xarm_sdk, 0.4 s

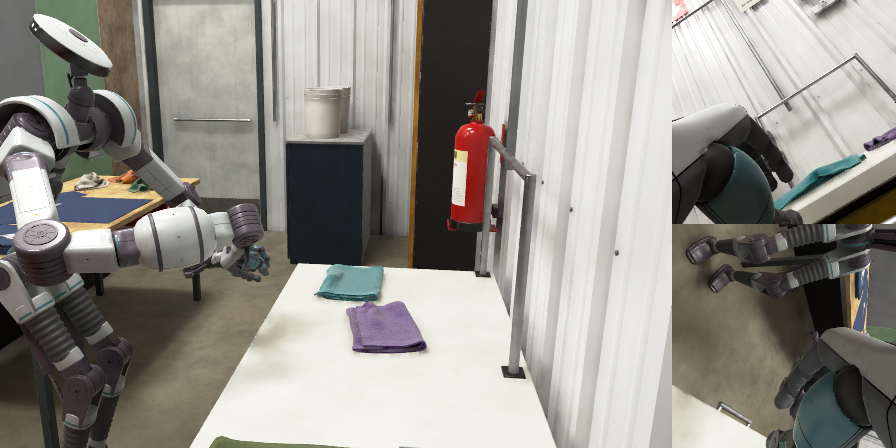R 689 -195 937, 39 68 -62, -92 31 -24, 25, tips 22 36 153, 30 81 154, 6 81 155. L 617 108 829, 85 -5 -52, -52 3 -85, 32, tips 21 -32 153, 30 -84 155, 6 -85 154. Base. Camera 1114 -1736 1502, -13 96 -26, 99 13 0
right.set_servo_cartesian([689.4, -194.5, 937.2, -158.8, 48.2, -92.3])
right.set_gripper_position(175)
right.move_thumb(21.6, 35.7, 153.1)
right.move_index(29.6, 80.7, 154.3)
right.move_middle(6.0, 80.6, 154.5)
left.set_servo_cartesian([617.0, 107.5, 829.0, -121.3, 0.0, -93.3])
left.set_gripper_position(229)
left.move_thumb(21.3, -32.0, 152.9)
left.move_index(30.2, -84.2, 154.6)
left.move_middle(6.0, -84.6, 154.1)
base.move(0.0, 0.0, 0.0)

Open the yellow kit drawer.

right.set_servo_cartesian([689.6, -194.3, 937.1, -158.8, 48.2, -92.2])
right.set_gripper_position(176)
right.move_thumb(21.6, 35.7, 153.8)
right.move_index(29.6, 80.6, 154.3)
right.move_middle(6.0, 80.8, 154.8)
left.set_servo_cartesian([615.0, 80.3, 794.8, -113.3, -0.2, -94.1])
left.set_gripper_position(230)
left.move_thumb(21.4, -31.7, 153.0)
base.move(-0.1, -0.2, 0.0)
